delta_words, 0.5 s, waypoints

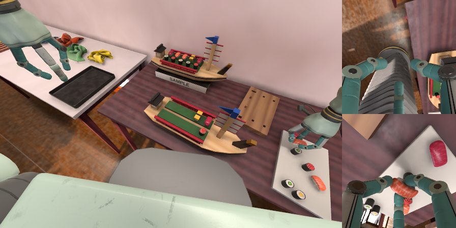R 550 505 220, -6 98 -17, 92 -1 -38, 25, tips 0 -21 146, 18 10 147, -18 10 146. L -340 228 321, 0 100 0, 20 0 98, 46, tips 0 31 146, 27 -16 147, -26 -16 147. Base. Camera 587, 0 81 59, 100 0 0

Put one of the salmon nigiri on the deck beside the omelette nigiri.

R left 75 down 4 away 21 ccw 14 close 15t500502499i495498498m504498498 L right 0 tipaway 0 open 1t500500500i500500500m500500500 B500500500
